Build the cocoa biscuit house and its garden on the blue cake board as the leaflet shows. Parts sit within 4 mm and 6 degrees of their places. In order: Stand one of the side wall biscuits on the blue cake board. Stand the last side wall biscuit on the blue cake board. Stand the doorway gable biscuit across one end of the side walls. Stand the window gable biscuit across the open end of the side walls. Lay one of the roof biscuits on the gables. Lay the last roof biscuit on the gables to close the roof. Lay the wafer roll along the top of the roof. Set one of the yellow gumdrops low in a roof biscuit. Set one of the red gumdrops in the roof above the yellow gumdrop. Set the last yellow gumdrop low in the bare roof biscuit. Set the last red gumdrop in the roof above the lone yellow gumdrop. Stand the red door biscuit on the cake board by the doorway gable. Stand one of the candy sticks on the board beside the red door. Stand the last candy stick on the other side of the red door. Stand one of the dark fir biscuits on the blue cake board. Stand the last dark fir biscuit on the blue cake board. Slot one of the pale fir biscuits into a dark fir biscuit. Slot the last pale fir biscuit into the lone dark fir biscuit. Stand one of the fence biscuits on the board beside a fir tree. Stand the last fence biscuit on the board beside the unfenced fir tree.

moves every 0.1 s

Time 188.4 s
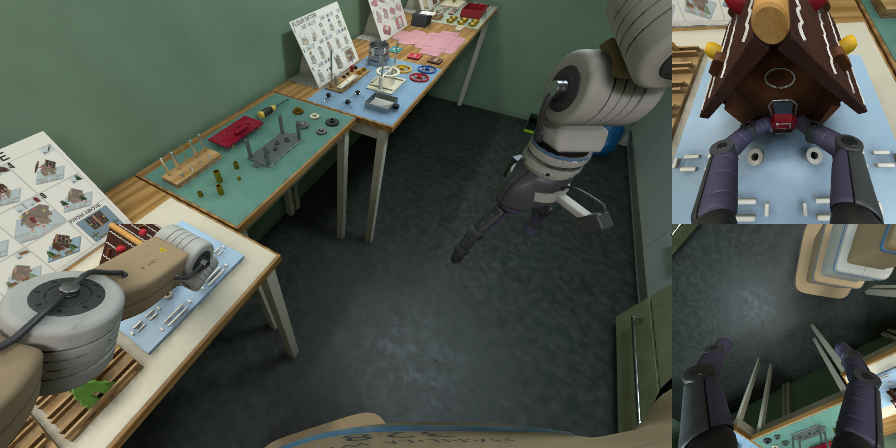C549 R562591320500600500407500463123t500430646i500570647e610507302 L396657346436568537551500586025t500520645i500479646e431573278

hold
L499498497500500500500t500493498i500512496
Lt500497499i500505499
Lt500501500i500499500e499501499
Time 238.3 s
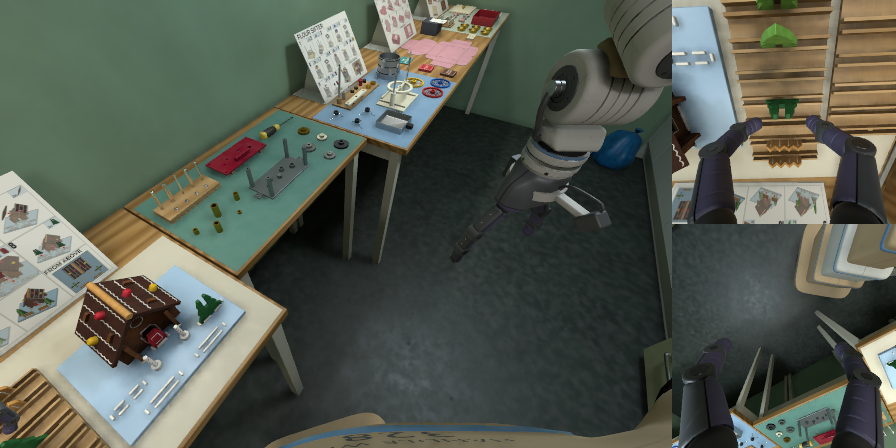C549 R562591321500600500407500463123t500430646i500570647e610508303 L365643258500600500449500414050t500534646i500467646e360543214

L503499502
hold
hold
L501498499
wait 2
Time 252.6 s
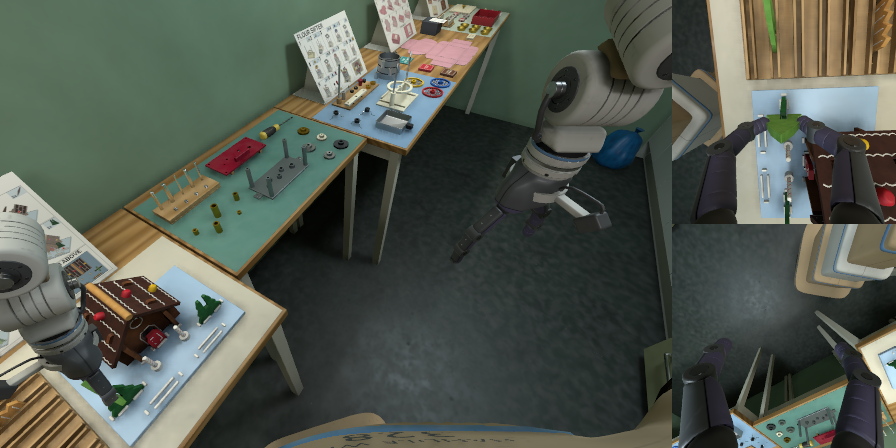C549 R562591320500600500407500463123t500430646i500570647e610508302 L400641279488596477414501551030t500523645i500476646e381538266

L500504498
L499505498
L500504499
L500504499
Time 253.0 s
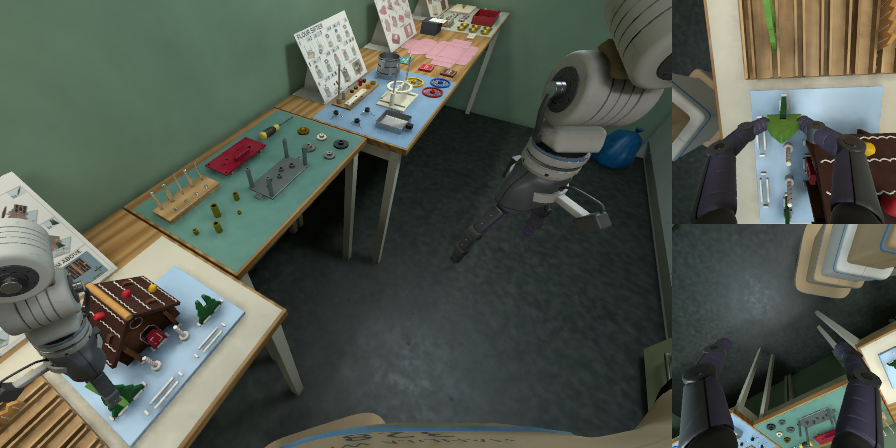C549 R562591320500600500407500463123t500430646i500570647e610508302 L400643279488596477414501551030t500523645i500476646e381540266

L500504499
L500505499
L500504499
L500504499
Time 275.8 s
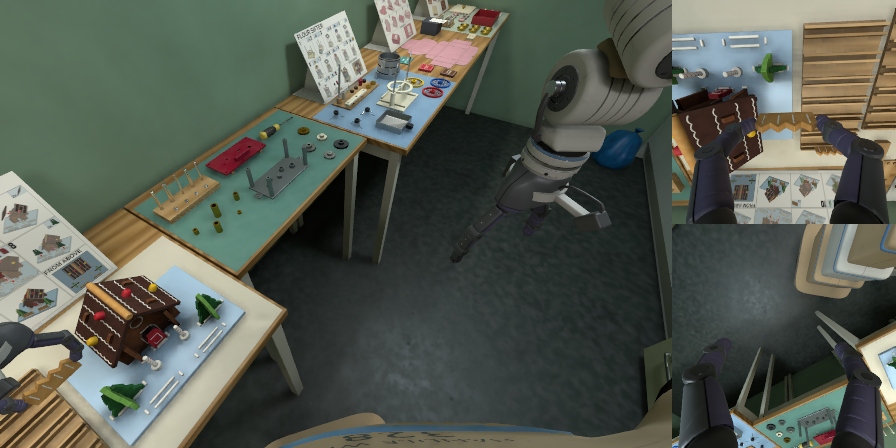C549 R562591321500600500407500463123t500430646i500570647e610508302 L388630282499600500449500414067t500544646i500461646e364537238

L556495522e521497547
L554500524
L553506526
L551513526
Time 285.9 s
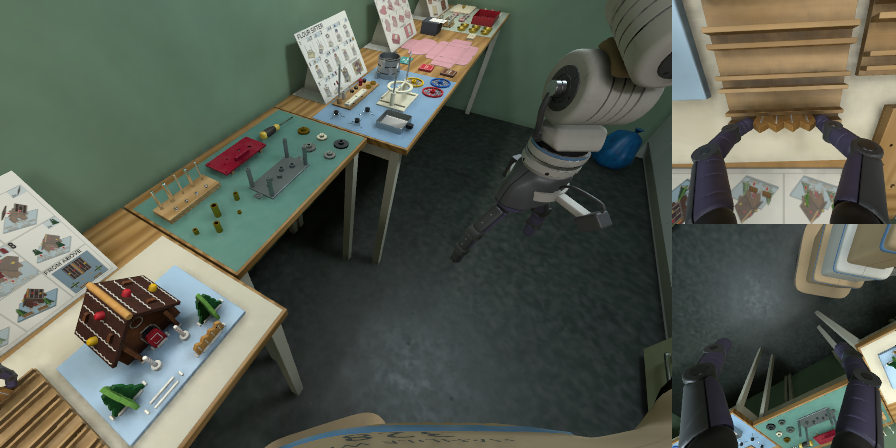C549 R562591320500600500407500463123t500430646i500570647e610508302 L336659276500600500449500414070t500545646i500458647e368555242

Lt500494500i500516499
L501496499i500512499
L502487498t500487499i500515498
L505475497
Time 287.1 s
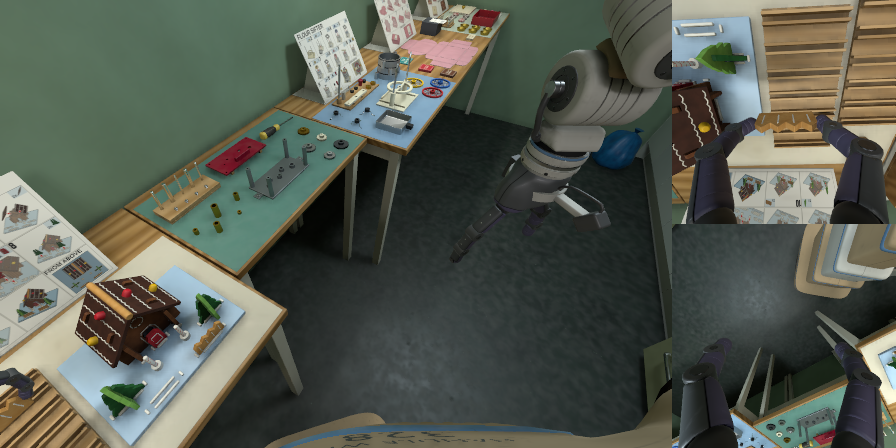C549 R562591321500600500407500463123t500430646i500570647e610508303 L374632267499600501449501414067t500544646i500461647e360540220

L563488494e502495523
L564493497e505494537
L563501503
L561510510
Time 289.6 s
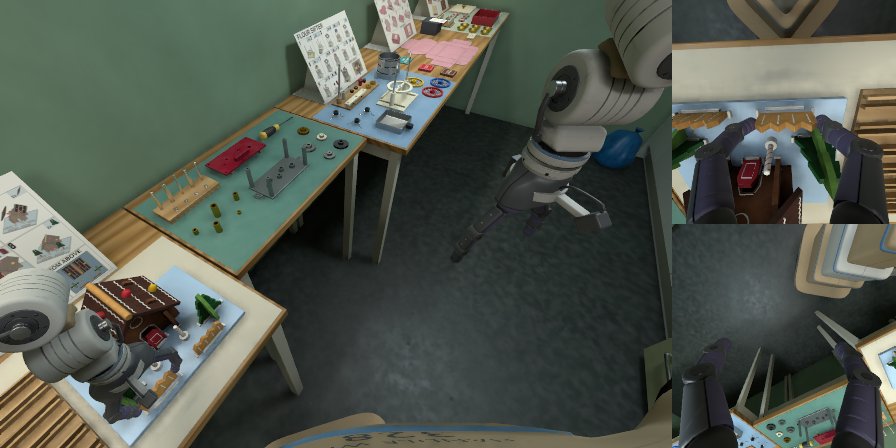C549 R562591320500600500407500463123t500430646i500570647e610508302 L416655283500600500449500414067t500544646i500461647e378556260

L500504499500500500500
L500503499
L500503499
L500504499
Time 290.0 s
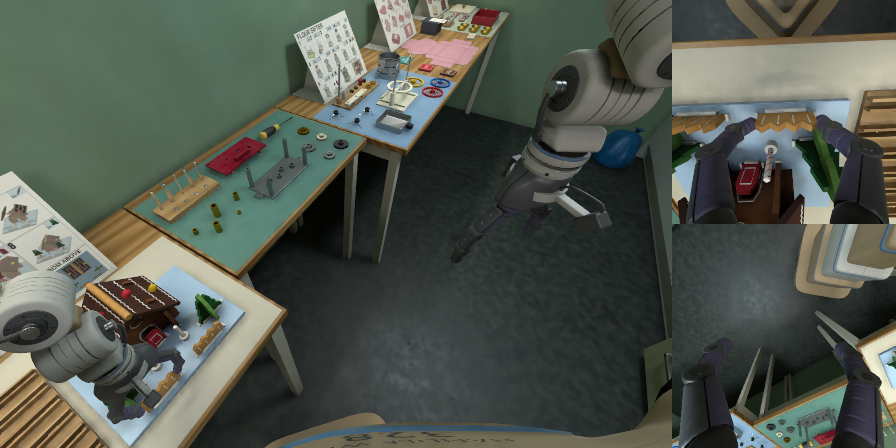C549 R562591320500600500407500463123t500430646i500570647e610508302 L416658283500600500449499414067t500544646i500461647e379557260

L500503499e502499503
hold
L500499499e500502499
hold
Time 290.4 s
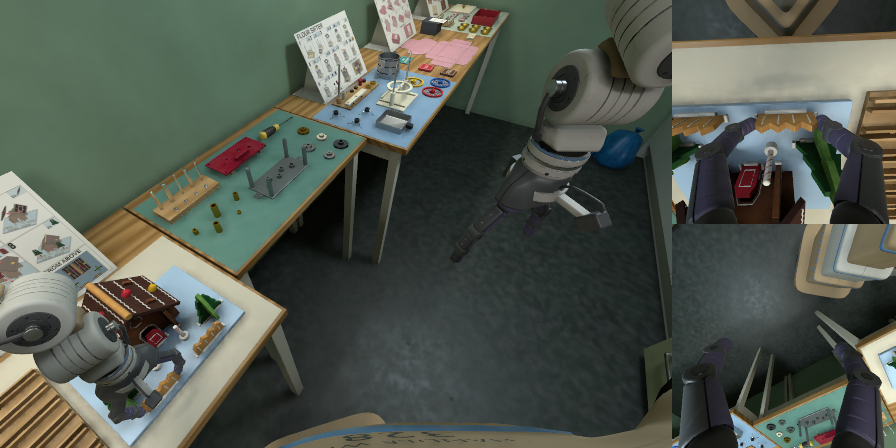C549 R562591320500600500407500463123t500430646i500570647e610508302 L416658283500600500449500414067t500544646i500461647e379557260

L500499499
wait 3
Lt500493500i500510499
Lt500499500i500502500
Lt500502500i500498500
Lt500504500i500496500
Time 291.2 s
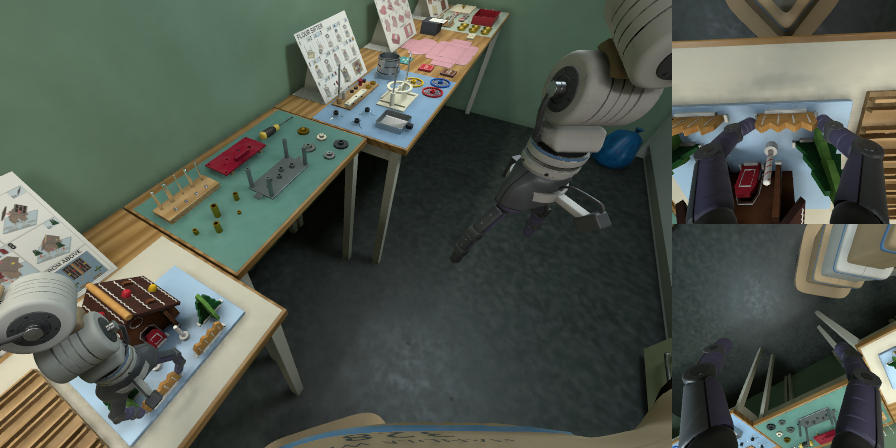C549 R562591320500600500407500463123t500430646i500570647e610508302 L416658283500600500449500414069t500546646i500460647e379558260

Lt500507500i500490500
Lt500507500i500489500
Lt500502500i500493500
hold
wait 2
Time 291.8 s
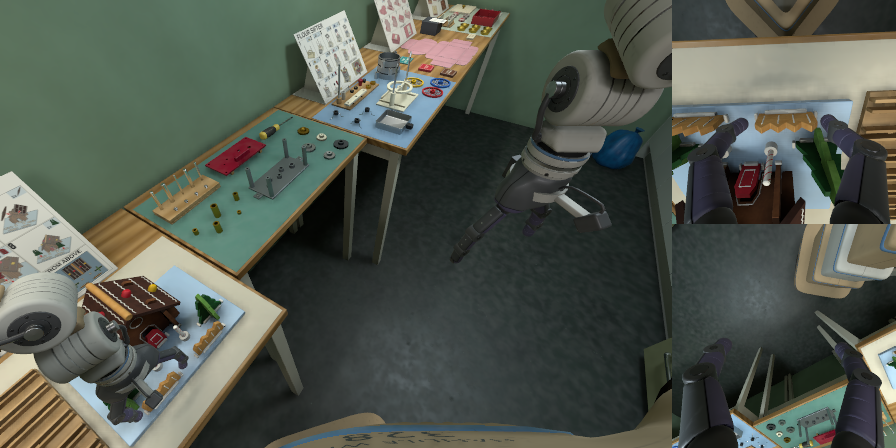C549 R562591320500600500407500463123t500430646i500570647e610508302 L416658283500600500449499414085t500552646i500449647e379558260

L500487499t500508500i500491500
L500474499t500520500i500480500
L498460498t500517500
L497451497500501500500t500510499
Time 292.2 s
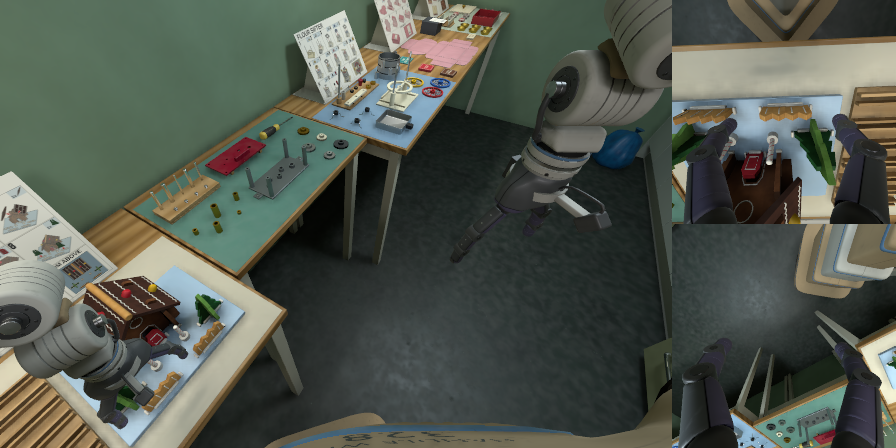C549 R562591320500600500407500463123t500430646i500570647e610508302 L416651283500600500449500414114t500566647i500435647e377552259

L495444497500503500500t500503499e492458498
Re500501501 L492442495499505500500e493448496
L488441493499506500500e494445489
L485442492499507500500e493449481
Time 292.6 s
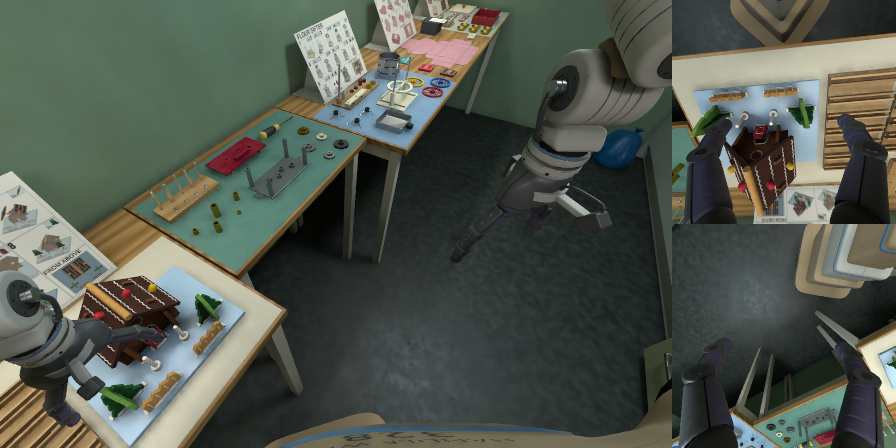C549 R562591320500600500407500463123t500430646i500570647e610508302 L413625281500600501444501417126t500572646i500429647e372532255

L483443491499507500500e494451475
L482444490499506500500e496455471
L483446491499505500500e498460470
L486451492499504500500e500469473
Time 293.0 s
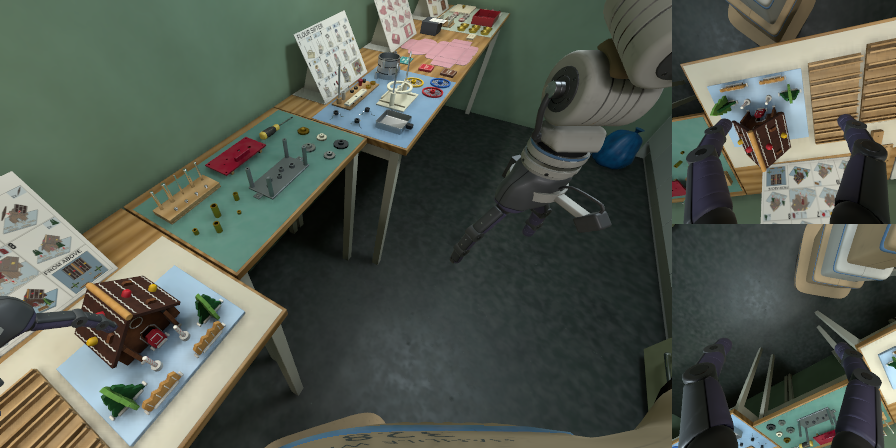C549 R562591320500600500407500463123t500430646i500570647e610508302 L406602278500600501436501423126t500572646i500429647e370514242

L490462494e503476481
L494474496e505481488
L497486498
hold
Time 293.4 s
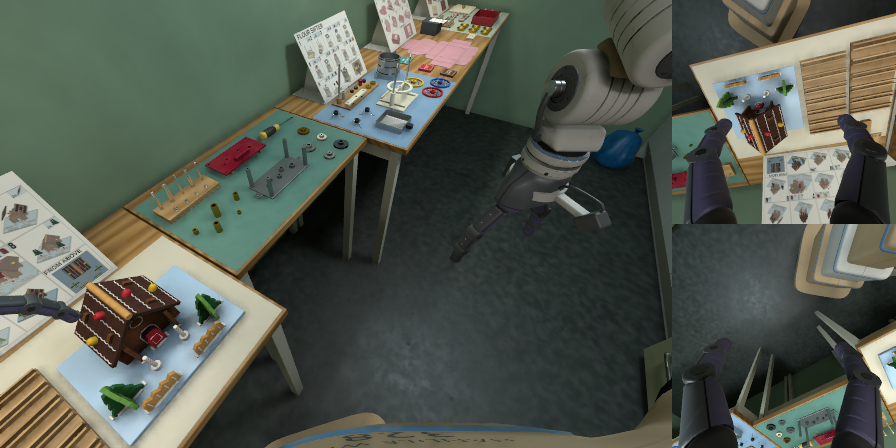C549 R562591321500600500407500463123t500430646i500570647e610508303 L403591277500600501435501424126t500572646i500429647e371506236

hold
hold
hold
hold
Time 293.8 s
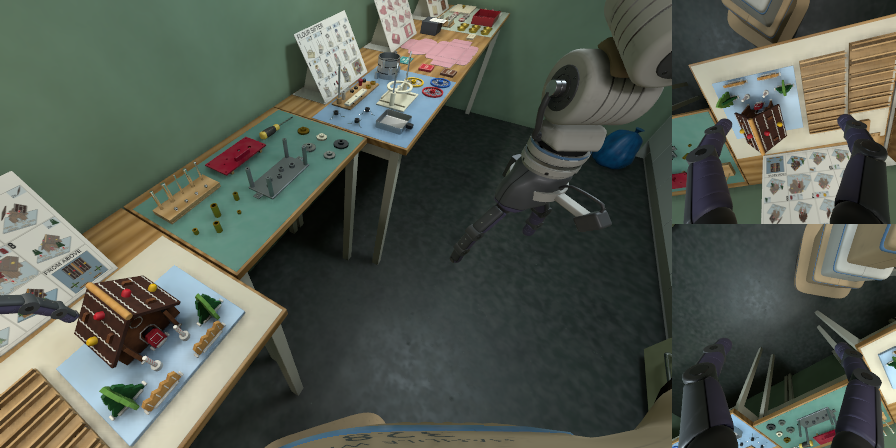C549 R562591321500600500407500463123t500430646i500570647e610508302 L403591277500600500435500424126t500572646i500429647e371506236

hold
hold
hold
hold
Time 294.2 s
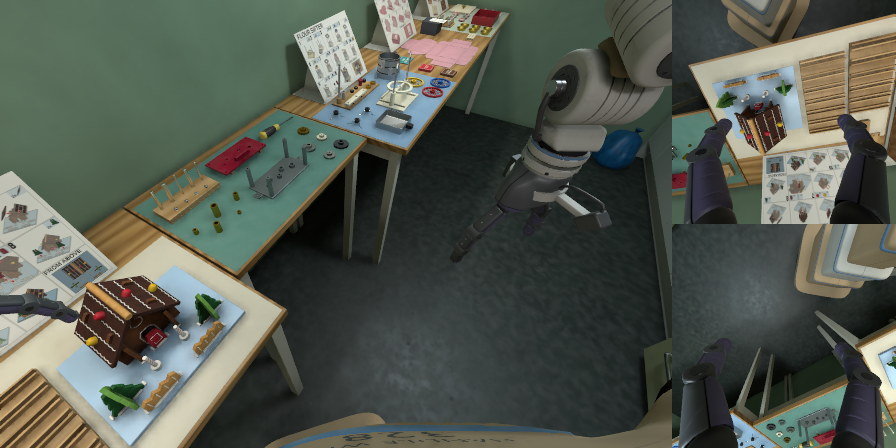C549 R562591321500600500407500463123t500430646i500570647e610508302 L403591277500600500435500424126t500572646i500429647e371506236

done
